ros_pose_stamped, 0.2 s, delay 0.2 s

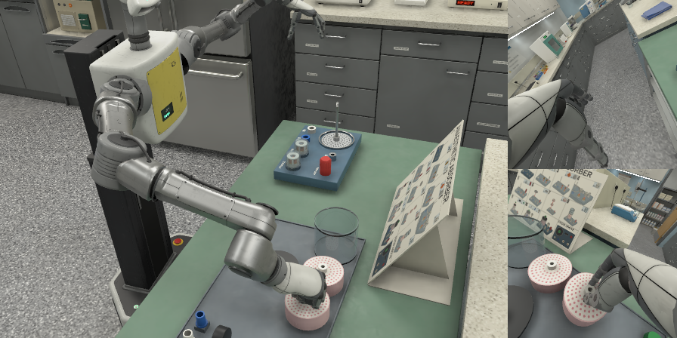R 705 -550 76, -5 30 -95, 99 15 0, 6, tips 16 35 134, 17 66 135, 7 47 75, -11 44 66. L 444 538 275, -1 0 -100, -93 -36 1, 104, tips 9 10 133, 25 -112 135, 7 -113 135, -11 -113 131. Base. Camera 888 -1304 954, -29 77 -56, 95 31 -7
right_pose: {position: {x: 0.7053, y: -0.5499, z: 0.0762}, orientation: {x: -0.644, y: -0.750, z: -0.098, w: 0.115}}
right_gripper: {position: 0.0057}
right_thumb: {thumb_x: 0.0159, thumb_y: 0.0346, thumb_z: 0.1341}
right_index: {index_x: 0.0167, index_y: 0.0655, index_z: 0.1354}
right_middle: {middle_x: 0.0071, middle_y: 0.0474, middle_z: 0.0751}
right_ring: {ring_x: -0.0106, ring_y: 0.0437, ring_z: 0.0659}
left_pose: {position: {x: 0.4442, y: 0.5377, z: 0.2751}, orientation: {x: 0.825, y: -0.565, z: -0.001, w: 0.003}}
left_gripper: {position: 0.1037}
left_thumb: {thumb_x: 0.0088, thumb_y: 0.0099, thumb_z: 0.1331}
left_index: {index_x: 0.0249, index_y: -0.1125, index_z: 0.1348}
left_middle: {middle_x: 0.0065, middle_y: -0.1126, middle_z: 0.1353}
left_ring: {ring_x: -0.0114, ring_y: -0.1132, ring_z: 0.1313}
base: {forward: 0.0000, left: 0.0000, turn_left: 0.000}

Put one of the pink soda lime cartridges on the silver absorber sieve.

right_pose: {position: {x: 0.7044, y: -0.5447, z: 0.1723}, orientation: {x: -0.644, y: -0.750, z: -0.099, w: 0.114}}
right_gripper: {position: 0.0000}
right_thumb: {thumb_x: 0.0174, thumb_y: 0.0541, thumb_z: 0.1271}
right_index: {index_x: 0.0197, index_y: 0.0465, index_z: 0.1284}
right_middle: {middle_x: 0.0071, middle_y: 0.0475, middle_z: 0.0702}
right_ring: {ring_x: -0.0106, ring_y: 0.0447, ring_z: 0.0620}
left_pose: {position: {x: 0.4432, y: 0.5386, z: 0.2752}, orientation: {x: 0.825, y: -0.565, z: -0.001, w: 0.003}}
